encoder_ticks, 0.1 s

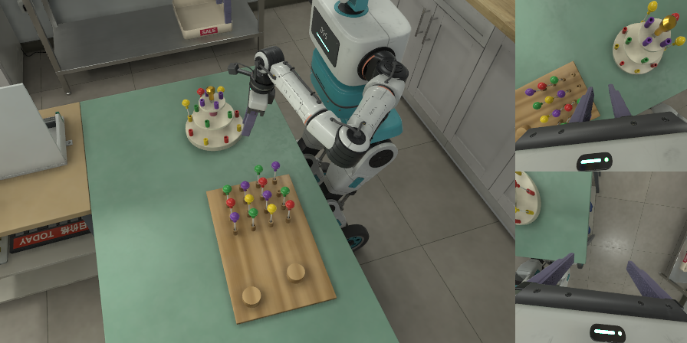R joints 111 79 -87 107 -78 112 -150, 370 -420 232, 0 0 -100, 0 -100 0, 128. L joints 95 47 -76 116 91 -95 50, 445 163 200, 23 -9 -97, -34 -94 1, 36. Torso joints 321. Base. Camera 676 1048 1148, -18 -59 -79, -96 29 0
3316,2952,1061,3267,1156,3321,343,128,3131,2583,1188,3371,3079,967,2614,36,321,0,0,2048

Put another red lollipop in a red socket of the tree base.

3315,2953,1060,3269,1155,3319,343,128,3134,2650,1176,3399,3068,960,2673,36,322,0,0,2048
